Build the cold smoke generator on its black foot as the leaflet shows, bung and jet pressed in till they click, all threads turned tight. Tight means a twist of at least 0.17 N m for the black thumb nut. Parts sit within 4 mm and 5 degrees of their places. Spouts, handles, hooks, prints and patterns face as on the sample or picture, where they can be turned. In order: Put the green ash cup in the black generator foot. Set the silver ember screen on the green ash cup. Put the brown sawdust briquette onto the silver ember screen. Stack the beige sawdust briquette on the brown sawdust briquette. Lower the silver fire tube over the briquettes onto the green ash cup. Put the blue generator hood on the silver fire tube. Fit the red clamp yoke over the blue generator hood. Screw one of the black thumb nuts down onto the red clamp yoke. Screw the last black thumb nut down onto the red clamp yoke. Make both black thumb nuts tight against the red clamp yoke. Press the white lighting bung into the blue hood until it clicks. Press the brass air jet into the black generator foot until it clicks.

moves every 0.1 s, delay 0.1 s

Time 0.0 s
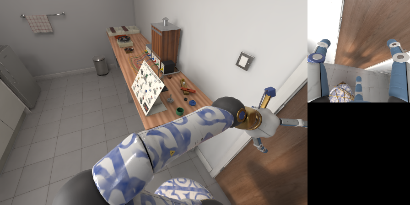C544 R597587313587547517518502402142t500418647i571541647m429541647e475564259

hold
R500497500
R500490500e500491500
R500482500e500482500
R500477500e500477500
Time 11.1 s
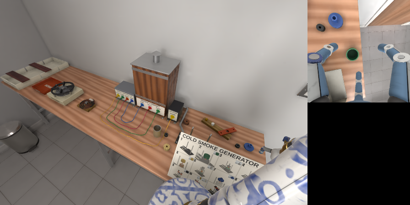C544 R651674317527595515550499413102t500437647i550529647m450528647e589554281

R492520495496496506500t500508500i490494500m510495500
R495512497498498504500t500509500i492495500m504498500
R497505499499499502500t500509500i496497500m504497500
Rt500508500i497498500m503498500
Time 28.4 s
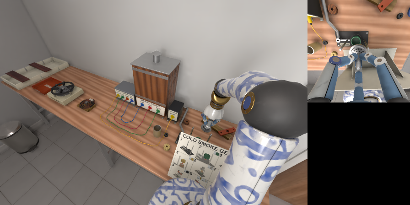C544 R572644358503600501553500415004t500489646i508505646m492504646e552541289

R498548500500500501500
R501546500
R500540500500500500500i486489490
R500527499
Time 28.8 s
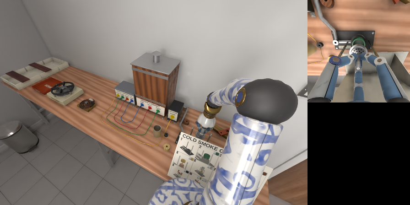C544 R570664359501600500552499415004t500489646i508505646m492504646e556547300

R500516499
R500507499
hold
hold
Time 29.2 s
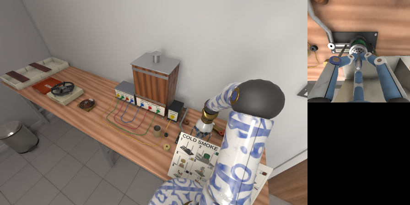C544 R570672359501600500552499415004t500489646i509505646m492504646e557551304

hold
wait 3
R501499501
hold
hold
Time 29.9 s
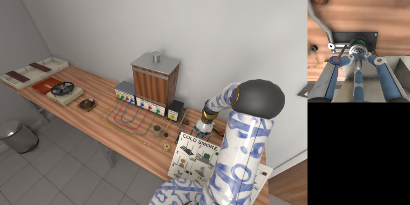C544 R570672359501600500552500415004t500489646i509505646m492504646e557551304

hold
R499500499501500500500
R499501498
R500503498502500500500
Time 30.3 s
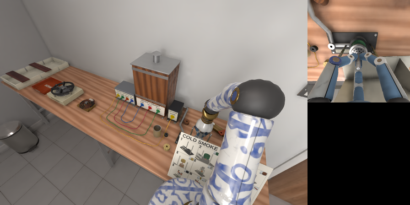C544 R570672359501600500552500415004t500489646i509505646m492504646e557551304

R500506499i486489489m513491491
R500508499
R500509500
R500508500
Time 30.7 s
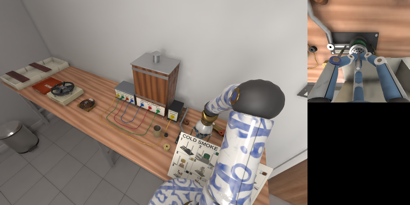C544 R570675359501600502552501415004t500489646i509505646m492504646e558551305

R500505500
R500502500
hold
hold
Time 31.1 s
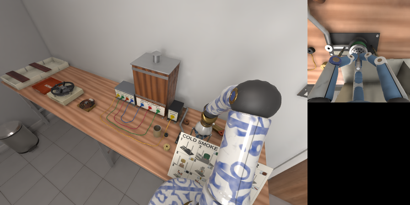C544 R570677359501600502552501415004t500489646i509505646m492504646e558552306

Rt500506497i493494495m507495496
Rt500499500i499500500m501500500
Ri501500500m499500500
Rt500499500i501501500m498501500
Rt500498500i502501500
Rt500497500m498501500
Rt500492500i507504500m493504500
Rt500494500m493504500
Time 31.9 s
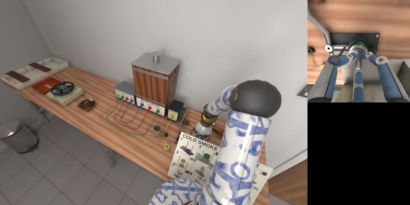C544 R570677359501600502552501415010t500485646i511506646m490506646e558552306

Rm494504500
hold
hold
hold
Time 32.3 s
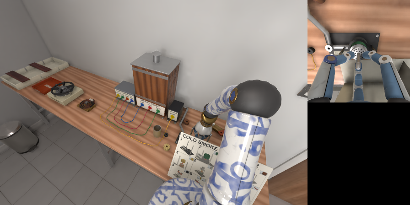C544 R570677359501600502552501415024t500479646i517510646m483510646e558552306

R500495500
R500488500
R500478500
R500468500t500497500i503502500m497502500
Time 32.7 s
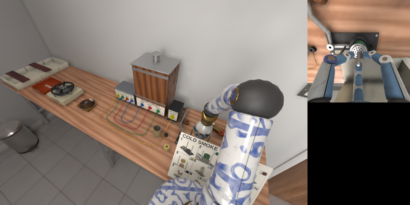C544 R570674359501600502553501415025t500479646i518510646m483510646e558551305

R500458500t500491500i508505500m492505500
R500453501501499500500t500488500i511506500m489506500
R500458505504495499500t500490500i509505500
R499468510508490498500
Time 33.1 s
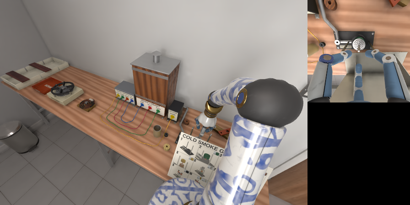C544 R570654360502600505555504417046t500469647i527515646m474515646e553543293

R499482516511483496500
R498494520513478494500e502496491
R498505524514475492500e505500498
R498512526513473491500e506504506
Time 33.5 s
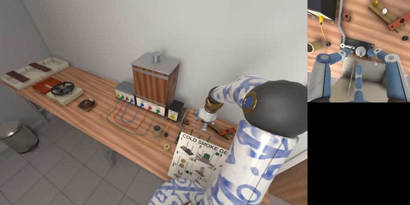C544 R569649367505598522575511435050t500467647i529516647m471516646e553541289

R497518527511472490500e509508514
R497523528508471489500
R497526529506471489500
R497529529504471489500
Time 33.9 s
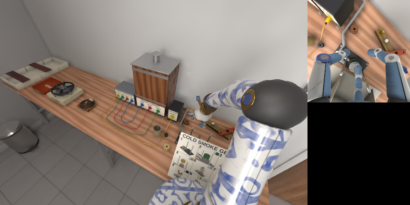C544 R568657380507593537596504473051t500467647i529516647m471516646e556544294

R497531528502472489500
R497533527501472490500
R497534526501472490500
R497533525500473490500
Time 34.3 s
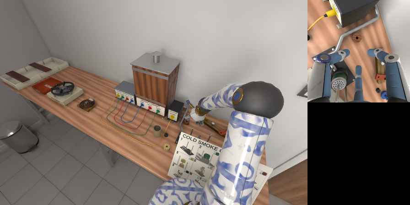C544 R566671392504591542598489514051t500467647i529516647m471516646e561554307

R496529522499476491500
R497525517499480493500
R499518511500486495500
R499510507500491497500
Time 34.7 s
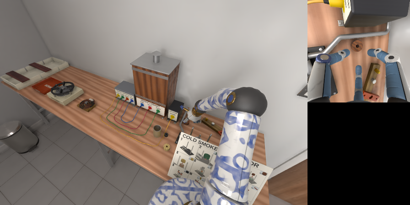C544 R565682400501591541586478546051t500467647i529516647m471516646e566566317

R499504503
hold
hold
hold
R500500501499499501500
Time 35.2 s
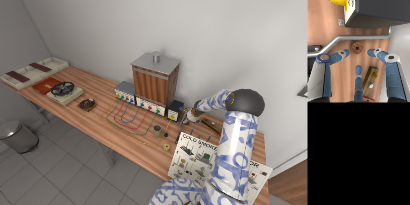C544 R565684402501591541583476550051t500467647i529516647m471516646e567569319

R500501502498499501500
R500503503495500502500
R499504505493499503500
R499505507490499505500e521524506
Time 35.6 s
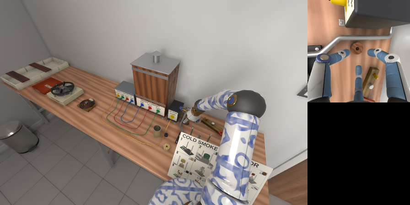C544 R565685402499593538583480552051t500467647i529516647m471516646e570571320

R498508508488499506500
R498511509487498507500
R498514509488498506500
R499517506492499505500
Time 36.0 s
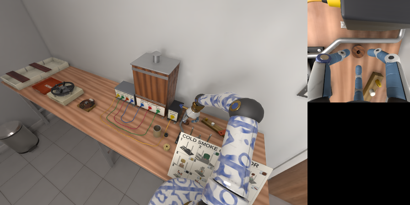C544 R564688405491597521583496555051t500467647i529516647m471516646e577583324

R499519503495500503500
R500515501
R500510500
R500505500
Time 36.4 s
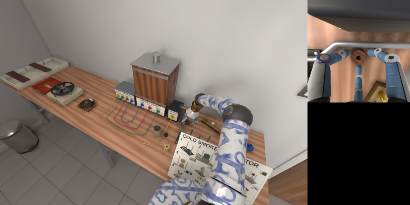C544 R564696406486598512583505556051t500467647i529516647m471516646e577595328

hold
hold
hold
Rt500505500i496498500m504498500
hold
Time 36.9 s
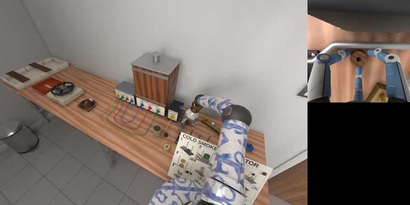C544 R564697407486598512583505556051t500467647i529516647m471516646e577595329

Rt500505500i496498500
Rt500505500i496498500m504498500
Rt500505500i496498500m504498500
Rt500505500i496498500
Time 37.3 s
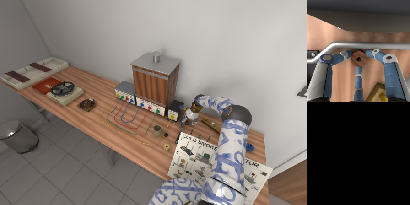C544 R564697407486598512583504556039t500473647i524514647m476514646e577595329

Rt500501500i499499500m501500500
Rt500503498i494496497m505497498
Rt500507497i490494495m509495496
Rt500509497i488493495m511494496
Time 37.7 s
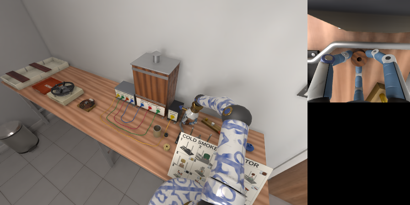C544 R564697407486598512583504556036t500475646i523513646m477513646e577595329

Rt500508497i490494496
Rm510495496
Ri490494496
hold
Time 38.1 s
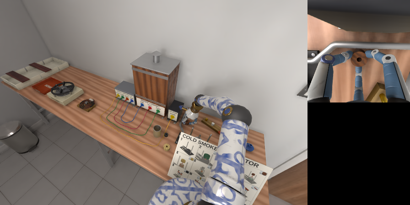C544 R564697407486598512583504556035t500475646i522513646m478513646e577595329

hold
R500494500
R501487499
R501475495501501500500
R502465490501503499500
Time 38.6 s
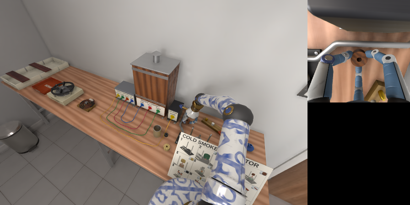C544 R564692406486598513583504556035t500475646i522513646m478513646e577590327

R504457483502506498500
R505454476504508498500e501450469
R505454470506510498500e498447462
R505455467507512497500e491447459
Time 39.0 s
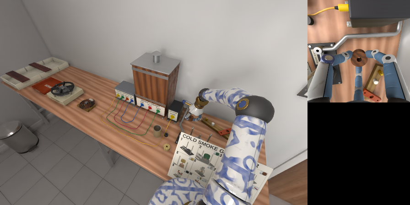C544 R566675398491598519588499548035t500475646i522513646m478513646e577575318

R504457466508513497500
R504459465508514498500
R504461462507515499500
R503465459504515501500
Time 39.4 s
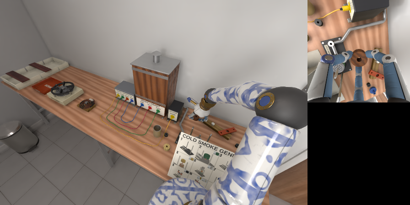C544 R568656384500594533595491529035t500475646i522513646m478513646e571552299

R503473457497514505500
R504483457490513507500
R505498463487510508500
R503512471488507508500
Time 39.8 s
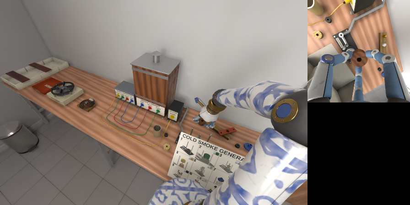C544 R569647365500596527600498509035t500475646i522513646m478513646e562541282

R502526484492504505500
R501533494496501502500
R500528498498500501500e514511514
R500517499e510507509
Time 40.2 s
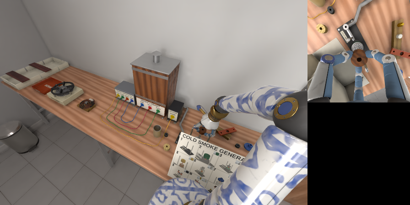C544 R570658359495598518600505504035t500475646i522513646m478513646e566543285

R500507500e504503504
R499502500
hold
hold
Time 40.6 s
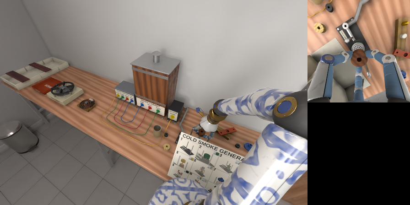C544 R570661359495598518600505504035t500475646i522513646m478513646e569545287

R500501500499500499500
R500503501m511496496
R500506501499500499500
R500509500
